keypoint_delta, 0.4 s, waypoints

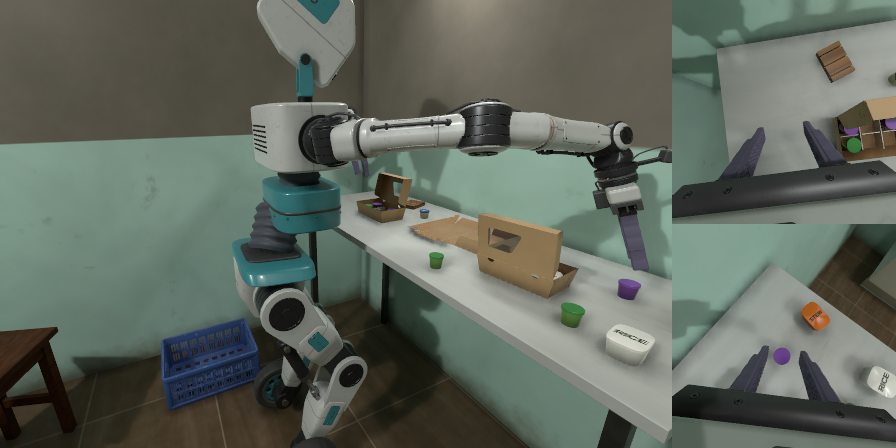R 631 297 646, 31 93 -20, -55 0 -84, 56. L 113 251 1499, 22 97 12, 46 0 -89, 70. Base. Camera 390, 0 31 95, 100 1 0

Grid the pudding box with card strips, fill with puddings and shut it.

R498514504502500498502499498 L500500500 B500500500
